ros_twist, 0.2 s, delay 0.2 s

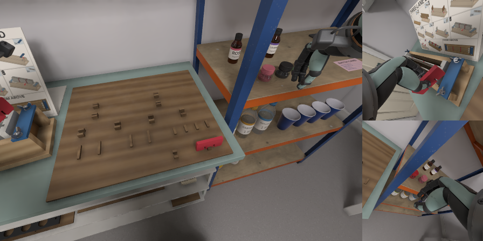R 463 -261 252, 0 0 -100, 98 -17 0, 13, tips 13 26 104, 18 52 105, 3 52 105. L 432 460 187, -1 2 -100, -5 -100 -2, 6, tips 13 -28 104, 18 -47 105, 3 -47 105. Base. Head 0 40. Camera 163 0 468, 65 0 -76, 0 -100 0

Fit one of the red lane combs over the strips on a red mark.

right_twist: {linear: {x: 0.000, y: 0.000, z: 0.000}, angular: {x: 0.00, y: 0.00, z: 0.00}}
right_gripper: {position: 0.014}
right_thumb: {thumb_x: 0.000, thumb_y: 0.000, thumb_z: 0.000}
right_index: {index_x: 0.000, index_y: 0.000, index_z: 0.000}
right_middle: {middle_x: 0.000, middle_y: 0.000, middle_z: 0.000}
left_twist: {linear: {x: -0.021, y: 0.256, z: -0.041}, angular: {x: 0.00, y: 0.00, z: 0.69}}
left_gripper: {position: 0.000}
left_thumb: {thumb_x: 0.000, thumb_y: 0.000, thumb_z: 0.000}
left_index: {index_x: 0.000, index_y: 0.000, index_z: 0.000}
left_middle: {middle_x: 0.000, middle_y: 0.000, middle_z: 0.000}
cmd_vel: {linear: {x: 0.000, y: 0.000}, angular: {z: 0.00}}
head: {pan: 0.00, tilt: 0.00}
